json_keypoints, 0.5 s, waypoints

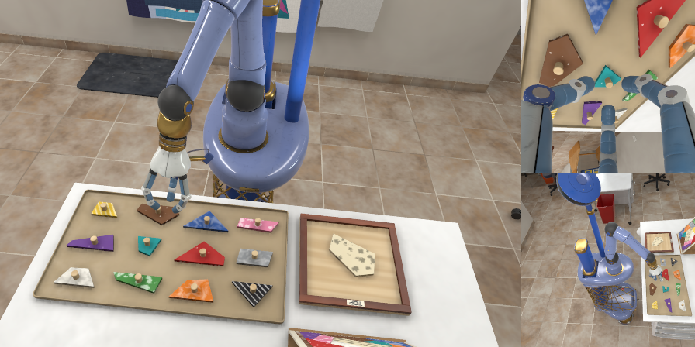R 432 -147 1024, 32 -8 -95, 95 0 32, 37, tips 0 -26 146, 23 13 147, -23 13 147. Base. Camera 1047 68 1788, -70 0 -72, -8 99 7
{"arm": {"points": [394.1, -137.0, 1137.7, 405.1, -146.7, 1015.3, 458.8, -146.9, 1033.2], "thumb": [0.0, -26.1, 146.4], "index": [22.7, 13.3, 147.0], "middle": [-22.8, 13.4, 147.0]}, "base": [0.0, 0.0, 0.000]}

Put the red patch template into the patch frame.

{"arm": {"points": [431.3, -47.7, 1128.0, 466.4, -66.5, 1011.3, 512.4, -43.4, 1035.2], "thumb": [0.0, -26.3, 146.8], "index": [22.9, 13.5, 147.1], "middle": [-22.9, 13.5, 147.1]}, "base": [0.2, 0.1, 0.000]}
